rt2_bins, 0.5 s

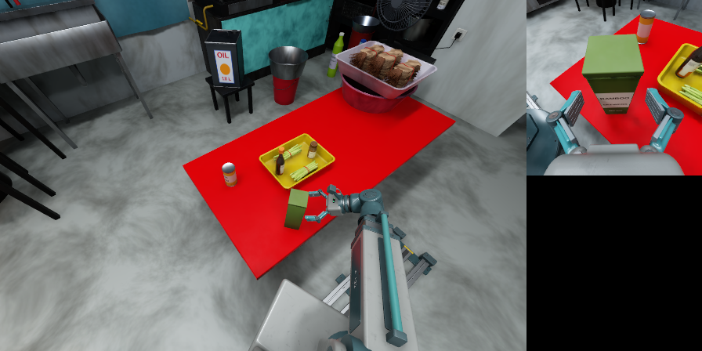R 452 262 171, -25 83 -50, 96 29 0, 96. Base. Camera 18 207 926, 51 30 -81, 51 -86 0

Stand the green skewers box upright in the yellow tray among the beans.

0 122 148 116 128 128 128 88 128 128 128
